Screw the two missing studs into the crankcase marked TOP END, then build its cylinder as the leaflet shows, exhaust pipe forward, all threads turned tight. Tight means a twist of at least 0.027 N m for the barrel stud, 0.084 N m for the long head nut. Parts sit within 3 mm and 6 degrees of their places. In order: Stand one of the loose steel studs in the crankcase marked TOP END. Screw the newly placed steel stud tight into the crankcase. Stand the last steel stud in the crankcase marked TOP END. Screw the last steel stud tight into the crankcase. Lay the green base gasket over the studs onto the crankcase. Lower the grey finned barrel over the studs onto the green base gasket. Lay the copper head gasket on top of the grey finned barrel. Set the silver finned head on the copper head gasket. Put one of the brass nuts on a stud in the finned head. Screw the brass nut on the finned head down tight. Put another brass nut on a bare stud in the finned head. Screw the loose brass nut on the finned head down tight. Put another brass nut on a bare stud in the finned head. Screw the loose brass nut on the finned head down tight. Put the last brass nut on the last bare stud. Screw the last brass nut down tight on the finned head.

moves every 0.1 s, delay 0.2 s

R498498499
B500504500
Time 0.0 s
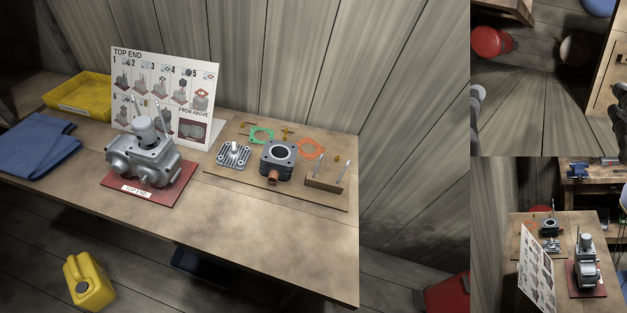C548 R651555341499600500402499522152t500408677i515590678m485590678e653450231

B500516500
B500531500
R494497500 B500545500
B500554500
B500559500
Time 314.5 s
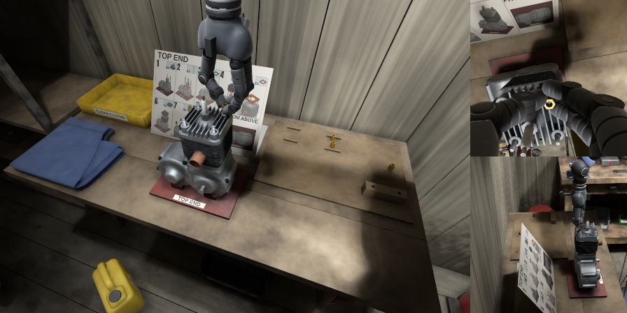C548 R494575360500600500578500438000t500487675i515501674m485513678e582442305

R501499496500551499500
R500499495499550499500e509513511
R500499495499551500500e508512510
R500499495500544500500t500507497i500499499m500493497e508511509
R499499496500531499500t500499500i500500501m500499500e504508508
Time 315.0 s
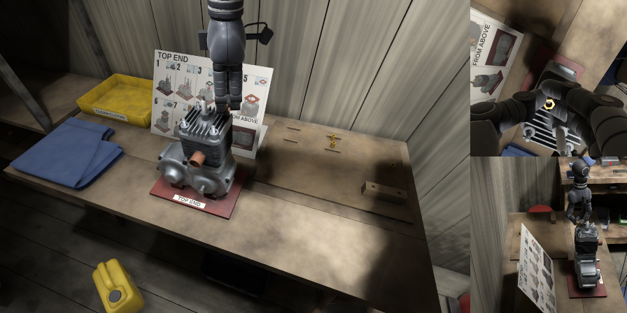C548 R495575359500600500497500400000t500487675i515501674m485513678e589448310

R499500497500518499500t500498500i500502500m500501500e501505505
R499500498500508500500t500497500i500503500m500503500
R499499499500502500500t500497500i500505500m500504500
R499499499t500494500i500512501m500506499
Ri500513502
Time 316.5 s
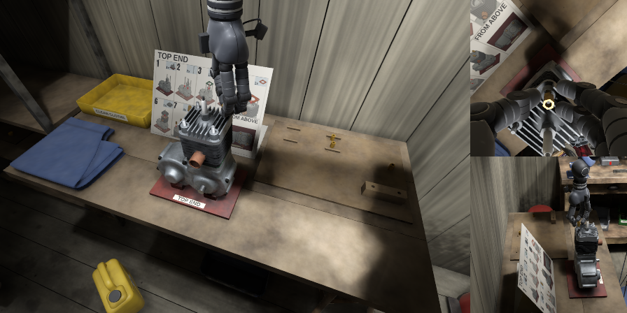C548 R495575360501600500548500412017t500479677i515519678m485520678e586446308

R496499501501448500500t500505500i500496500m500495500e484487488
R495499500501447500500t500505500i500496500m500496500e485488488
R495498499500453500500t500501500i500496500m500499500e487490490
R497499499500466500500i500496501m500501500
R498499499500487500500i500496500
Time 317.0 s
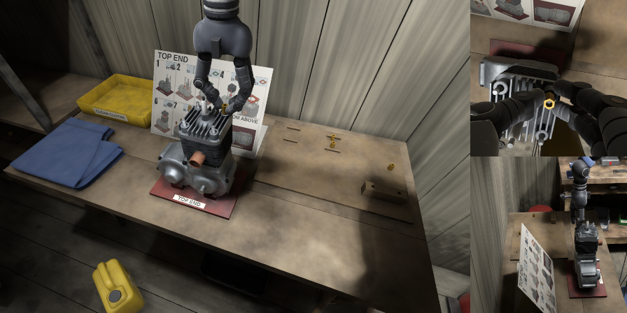C548 R493575360501600500599499486007t500485677i515514678m485515678e578439302

R500499499500515500500i500495500
R501499500500536500500t500505499i500497499m500496499
R503499499500547500500t500514494i500492496m500489496e516512512
R502499498500551500500t500522490i500487493m500483493
R502500497500552500500t500524487i500485492m500482492e514513512
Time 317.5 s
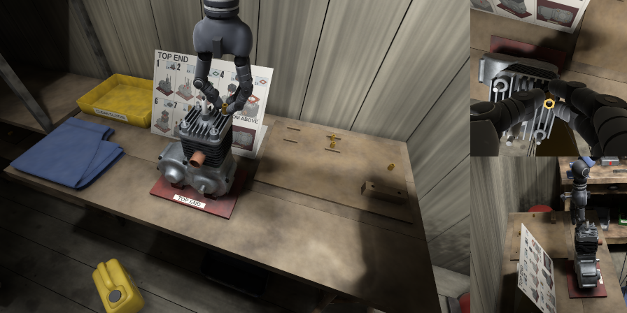C548 R494575361501600500597499474004t500485677i515508678m485516678e579439302

R502499496500553500500t500523488i500489495m500482492
R502499495500552499500
R501499495499551499500e511513512
R500499495499550500500e510512511
R500499494500550500500t500521489e510512511
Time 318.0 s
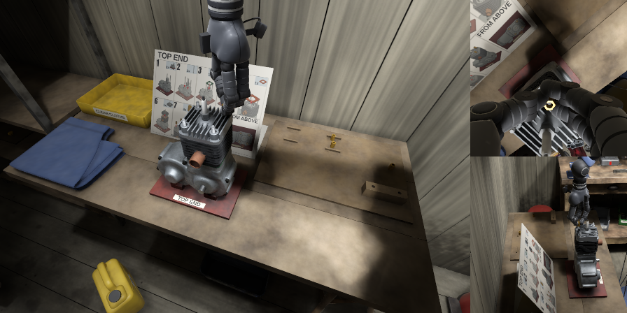C548 R495575360501600500536500407000t500488676i515499673m485514677e587445308

R499499494500546499500t500513494i500496498m500489496e508512511
R498499495500535499500t500502499i500499499m500498499e505510509
R498499497500515500500t500499500i500501500m500501500e502505504
R499499499500488500500t500498500i500503500m500502500
R499499500500466499500t500497500i500504501m500503500
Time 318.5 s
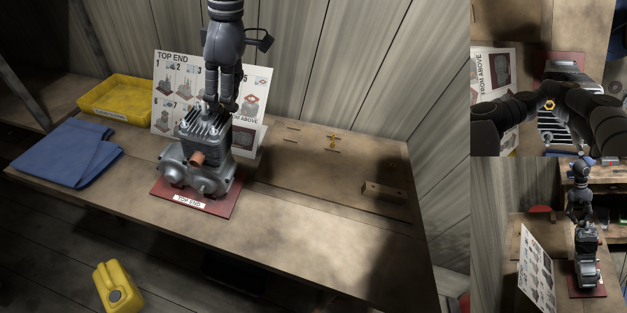C548 R495575358500600500462500407000t500487676i515499673m485514678e591451312

R498499502500454499500t500494500i500510502m500506500e490490493
R497499502500451500500t500493500i500514503m500506500
R497499502500450500500t500493500i500514503m500503500e490489490
R498499502500450500500t500498500i500510502m500499500
R497498502501449500500t500504500i500499502m500496500e487488489
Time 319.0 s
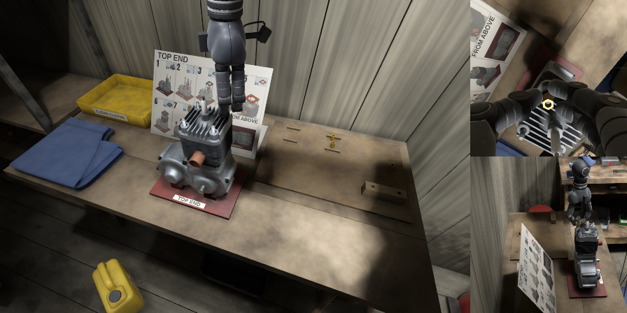C548 R495575359501600500527499404013t500480676i515511676m485521678e588447310

R495499501501448501500t500505500i500498501m500496500
R495499500500448500500t500505500m500496500e486488490
R496499500500447500500t500505500i500495500m500496500e484488489
R496498500500451500500t500505500m500496500e485489489
R496499499501463500500t500499500i500495500m500496500e491493493
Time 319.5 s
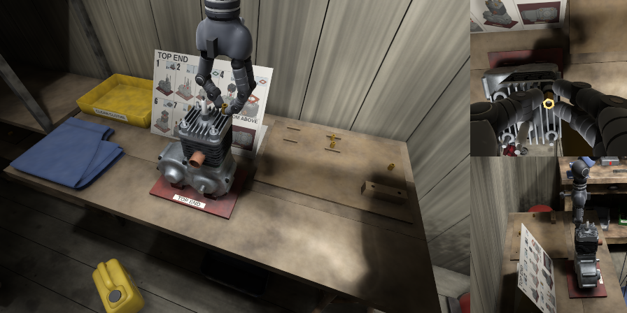C548 R494575360501600500594499465010t500483676i515514678m485517678e581441304

R498499499501482500500i500495500m500501500e497497497
R500499500500509500500t500506497i500496498m500495498
R501499500500532500500t500517493i500491495m500488495
R502499499500546500500t500524489i500486492m500482492e515512512
R502499498500551500500t500522489m500482492
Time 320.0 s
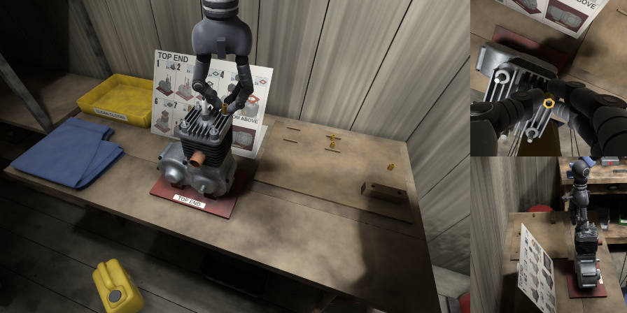C548 R494575361501600500600499494003t500485676i515507677m485515678e577438301

R503499497500553500500m500481492e515513513
R503499497500553500500
R503499496499553500500e513513512
R502499495499552500500e511513511
R501499495500551499500e510513511
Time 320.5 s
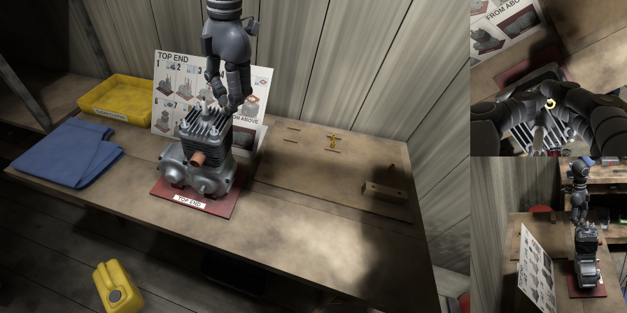C548 R495575360500600500556500417000t500488675i515499673m485514678e585444307

R501499494500551499500e510514512
R502499493499548499500t500515493i500496498m500487495e510513511
R501499494499537500500t500504499i500499500m500497499e507509508
R499499496500524500500t500499500i500501500m500501500
R499500497500512499500t500497500i500502500m500503500
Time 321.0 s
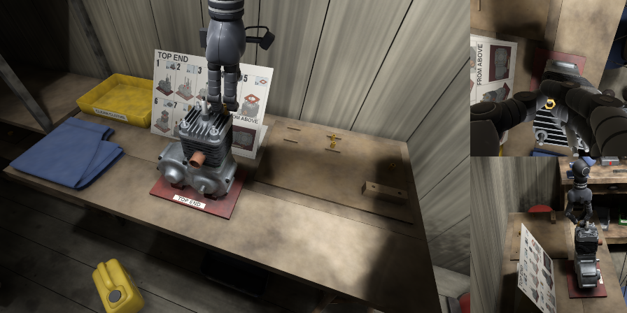C548 R495575358500600500472500404000t500488675i515499673m485513678e591450312

Rt500497500i500504500m500503500
Rt500496500i500506501m500504500
R498499499500500500500t500494500i500513503m500505500
Rt500496501i500514504m500502500
Ri500512504m500501500
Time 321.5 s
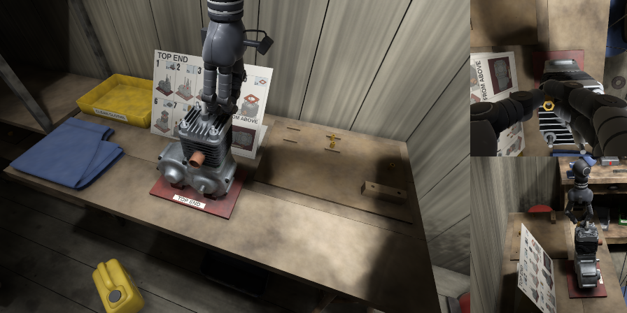C548 R495575358501600500458500409005t500483676i515504674m485518678e591451313

R499499499500492500500i500508502
R499499501500477500500
R499499502500463500500
R498499502500454500500t500499500i500502501e491489491
R498499502501451500500
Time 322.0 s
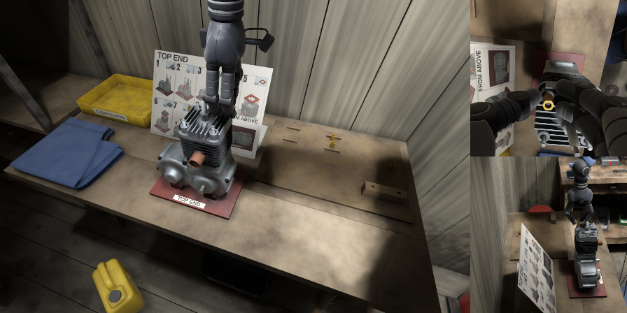C548 R495575358500600500478500403016t500480677i515518678m485520678e591451313

R497498502501450500500
R497498502500450500500t500501500i500499500m500499500e489489491
R497499502500449500500t500506500i500494500m500495500
R496499501501448500500
R495499500501447500500t500506500i500494500m500495500e486488489
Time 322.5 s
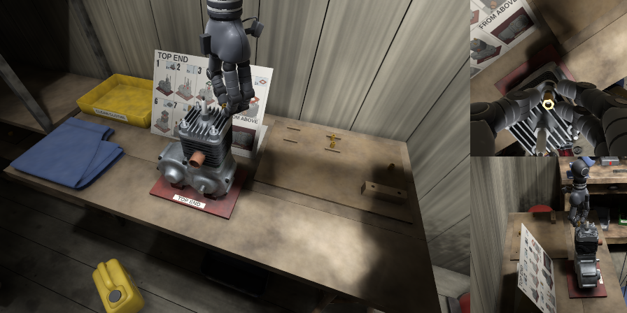C548 R495575360501600499561499421017t500479677i515519678m485519678e585445308

R495498500500447500500t500506500i500494500m500495500e485487487
R496498499500452500500t500500499i500494500m500499500e486489489
R497499499500465500500i500494499e491494493
Rt500509496i500494497m500493497
R500500500500507500500t500520492i500488494m500484494
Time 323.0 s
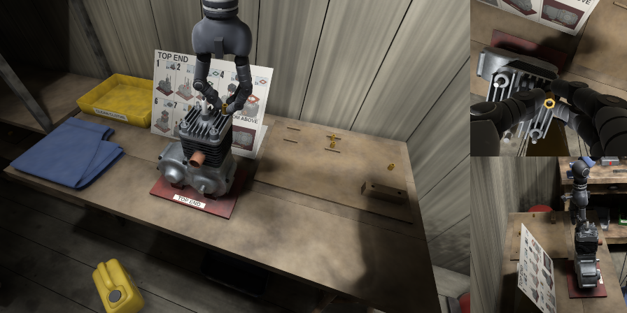C548 R493575360501600500600499499005t500485677i515510679m485515679e577438301

R501499500500526500500t500529486i500482490m500477490
R502499499500537500500m500477490e513509510
R503499499500539500500m500476489
R503499500500530500500t500527485i500491495m500479490
R504499501500519500500
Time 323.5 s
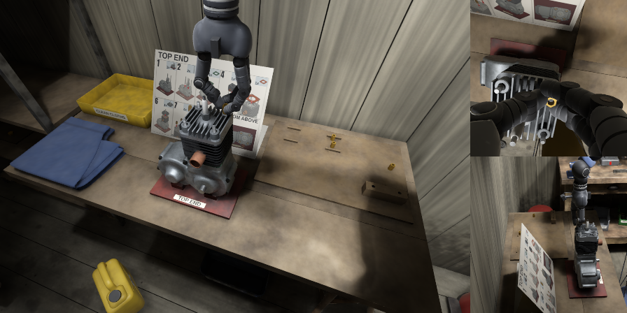C548 R493575360500600499595499470000t500488676i515499673m485511677e580440303

R503499500501510499500
R503499500
hold
R503499500500501500500
R504499500500507500500
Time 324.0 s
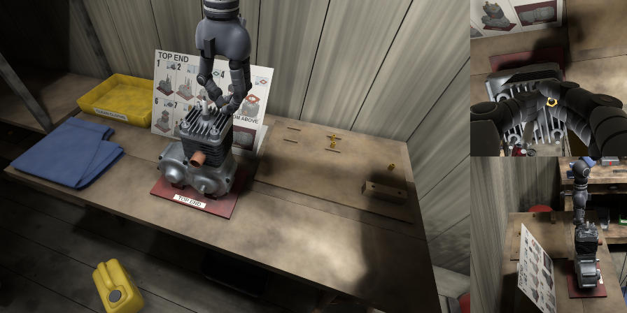C548 R494575360501600500586500449000t500488676i515498673m485511677e582442305

R504499500500521500500e505505505
R504499500500536500500e508508508
R505499499500546500500e512511510
R506499498500547499500e512512511
R507499497499537499500e510510508
